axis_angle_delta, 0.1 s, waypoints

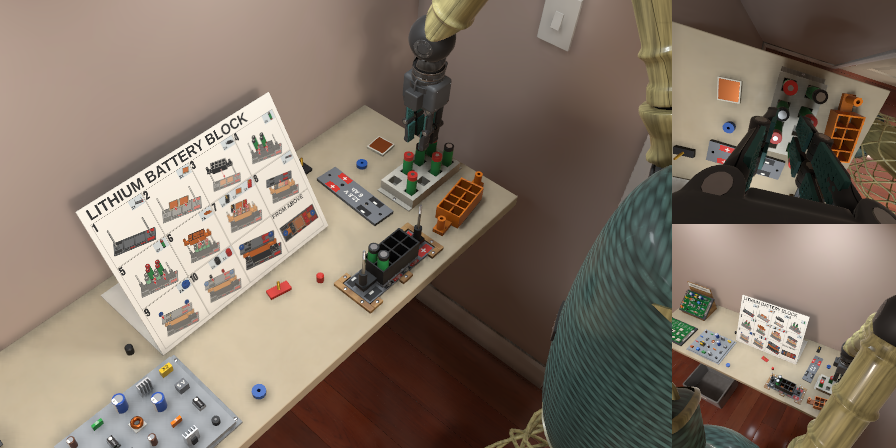R 562 -427 966, 0 1 -100, -94 34 0, 26. Camera 238 683 1964, 28 -60 -75, -91 -42 0

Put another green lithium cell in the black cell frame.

position: 0.1 -1.1 -0.2; rotation: -0.51 -0.56 -0.65 1.0
